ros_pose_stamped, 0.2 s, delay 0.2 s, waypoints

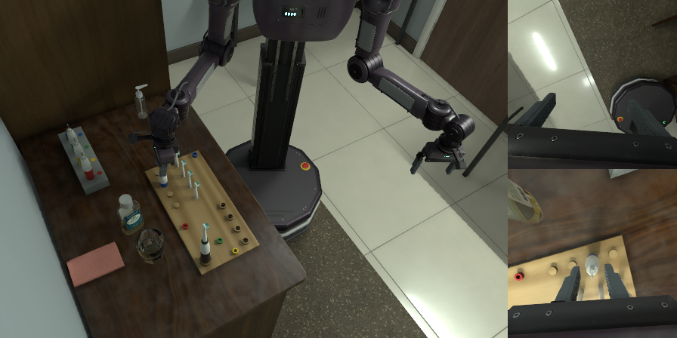R 370 -415 103, 4 -14 -99, -96 -30 0, 37. L 375 458 106, 0 0 -100, 0 -100 0, 110. Base. Camera 1217 -239 1256, -59 8 -80, 4 100 7
right_pose: {position: {x: 0.3698, y: -0.4149, z: 0.1030}, orientation: {x: 0.803, y: -0.591, z: 0.056, w: 0.044}}
right_gripper: {position: 0.0367}
left_pose: {position: {x: 0.3752, y: 0.4575, z: 0.1058}, orientation: {x: 1.000, y: 0.000, z: -0.001, w: 0.000}}
left_gripper: {position: 0.1100}
base: {forward: 0.0000, left: 0.0000, turn_left: 0.000}

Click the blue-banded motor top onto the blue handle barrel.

right_pose: {position: {x: 0.3698, y: -0.4149, z: 0.0530}, orientation: {x: 0.801, y: -0.594, z: 0.056, w: 0.042}}
left_pose: {position: {x: 0.3750, y: 0.4572, z: 0.1058}, orientation: {x: 1.000, y: 0.000, z: -0.001, w: 0.000}}
